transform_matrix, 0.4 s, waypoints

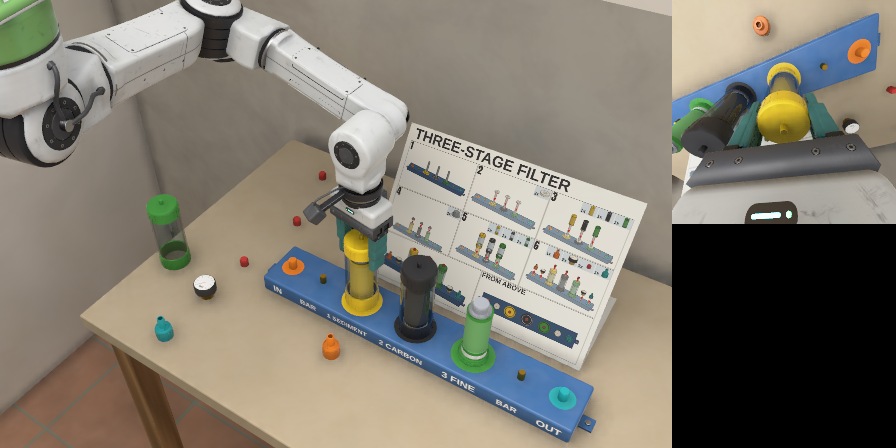R 621 -317 159, 0 0 -100, 31 95 0, 58. Base. Camera -144 -689 1002, 65 35 -68, 45 -89 -3
matrix: -0.951 0.308 -0.001 0.621 0.308 0.951 -0.001 -0.317 0.000 -0.001 -1.000 0.159; gripper: 0.058
base: 0.000 0.000 0.000

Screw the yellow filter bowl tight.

matrix: -0.346 0.938 -0.002 0.621 0.938 0.346 0.000 -0.317 0.000 -0.002 -1.000 0.159; gripper: 0.055
